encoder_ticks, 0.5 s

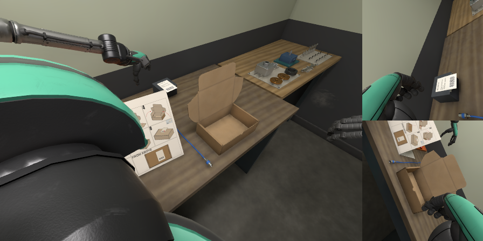R joints 56 14 -22 61 70 -93 -91, 588 -99 247, 29 17 -94, -29 95 8, 88, tips 15 -4 124, 21 98 126, 4 98 125, -12 99 122, -28 99 105. L joints 45 119 -68 114 48 -27 60, 363 613 270, 16 22 -96, -88 -40 -24, 81, tips 15 1 124, 21 -95 126, 4 -95 125, -13 -96 122, -27 -93 108. Torso joints 413. Base. Head 46 46. Camera 59 58 613, 48 50 -72, 72 -70 -1
2680,2206,1800,2741,2847,990,1011,88,15,-4,124,21,98,126,4,98,125,-12,99,122,-28,99,105,2559,3405,1271,3340,2590,1741,2733,81,15,1,124,21,-95,126,4,-95,125,-13,-96,122,-27,-93,108,413,0,0,2048,2569,2569

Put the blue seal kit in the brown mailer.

2681,2206,1799,2740,2847,990,1011,88,15,-5,124,21,98,126,4,99,125,-13,98,122,-28,98,106,2491,3440,1121,3215,2581,1995,2741,81,15,1,124,21,-95,125,4,-95,125,-13,-96,122,-27,-96,106,413,0,0,2048,2569,2569
